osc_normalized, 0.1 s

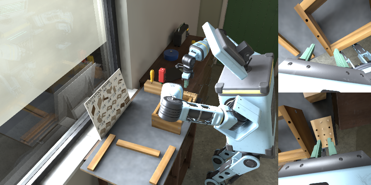R 408 -208 985, -1 1 -100, 1 -100 -1, 21. L 382 143 996, 0 0 -100, -71 -71 0, 64. Base. Camera 40 1221 2078, 37 -69 -62, -90 -44 -4

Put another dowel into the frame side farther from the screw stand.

[-0.067, -0.001, -0.082, 0.000, 0.000, 0.000, 0.62, -0.026, 0.142, -0.029, -0.001, 0.003, -0.108, -0.16, 0.000, 0.000, 0.000]
